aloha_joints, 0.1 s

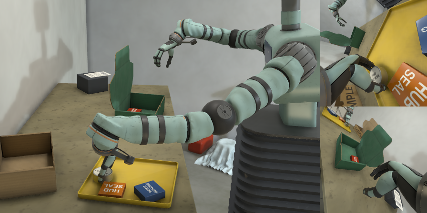R joints 43 75 -23 109 106 -65 11, 523 -262 173, 13 12 -98, 71 68 17, 36, tips 13 15 105, 18 64 105, 4 64 105. L joints 52 50 -3 37 118 -114 -79, 576 458 25, 29 -1 -96, 1 100 0, 47, tips 13 -8 105, 18 -68 105, 3 -68 105. Torso joints 221. Base. Camera 307 1300 537, 13 -93 -34, -99 -15 4
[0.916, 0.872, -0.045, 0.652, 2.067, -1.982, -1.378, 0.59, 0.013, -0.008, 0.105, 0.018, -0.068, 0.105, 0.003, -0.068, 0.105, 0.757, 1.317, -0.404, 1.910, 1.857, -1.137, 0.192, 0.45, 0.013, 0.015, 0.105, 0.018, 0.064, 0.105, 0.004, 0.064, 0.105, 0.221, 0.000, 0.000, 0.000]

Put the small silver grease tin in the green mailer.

[0.919, 0.888, -0.044, 0.686, 2.092, -2.011, -1.329, 0.41, 0.014, -0.021, 0.104, 0.017, -0.060, 0.104, 0.003, -0.064, 0.104, 0.757, 1.317, -0.404, 1.910, 1.858, -1.136, 0.192, 0.44, 0.013, 0.015, 0.105, 0.018, 0.064, 0.105, 0.003, 0.064, 0.105, 0.221, 0.000, 0.000, 0.000]
